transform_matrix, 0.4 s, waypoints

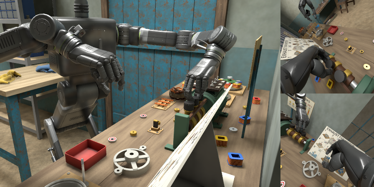R 513 -152 240, 19 28 -94, 82 48 31, 15, tips 15 26 124, 15 68 125, 6 43 74, -10 41 66, -21 39 60. L 560 154 161, 0 0 -100, 2 100 0, 29, tips 15 -24 124, 23 -69 125, 6 -68 125, -10 -40 66, -22 -39 59. Camera 1002 -451 414, -74 60 -32, 63 78 1
right matrix: -0.539 0.822 0.185 0.513 0.830 0.480 0.284 -0.152 0.144 0.307 -0.941 0.240; gripper: 0.015; thumb: 0.015 0.026 0.124; index: 0.015 0.068 0.125; middle: 0.006 0.043 0.074; ring: -0.010 0.041 0.066; little: -0.021 0.039 0.060
left matrix: -1.000 0.019 -0.001 0.560 0.019 1.000 -0.001 0.154 0.001 -0.001 -1.000 0.161; gripper: 0.029; thumb: 0.015 -0.024 0.124; index: 0.023 -0.069 0.125; middle: 0.006 -0.068 0.125; ring: -0.010 -0.040 0.066; little: -0.022 -0.039 0.059

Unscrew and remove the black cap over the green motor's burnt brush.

right matrix: -0.539 0.822 0.186 0.513 0.830 0.481 0.283 -0.152 0.144 0.307 -0.941 0.240; thumb: 0.016 0.025 0.125; index: 0.015 0.069 0.125; middle: 0.006 0.043 0.075; little: -0.022 0.039 0.060
left matrix: -0.997 -0.073 -0.003 0.559 -0.073 0.997 0.000 0.155 0.003 0.000 -1.000 0.160; gripper: 0.012; thumb: 0.016 -0.039 0.120; index: 0.023 -0.063 0.124; middle: 0.006 -0.061 0.123; ring: -0.010 -0.040 0.063; little: -0.021 -0.039 0.057
